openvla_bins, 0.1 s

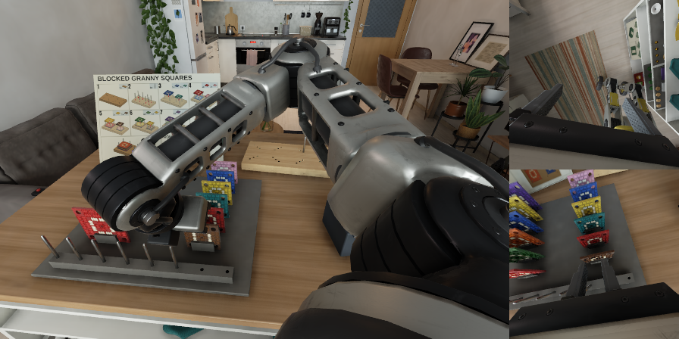R -121 99 440, 5 36 93, 100 5 -8, 26. L -397 286 -53, 0 83 56, 60 -45 67, 110. Base. Head -53 34. Camera 448, 0 -83 -56

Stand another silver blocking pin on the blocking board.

122 133 120 129 129 128 60 128 128 128 128 128 128 255 128 128 128 128 128
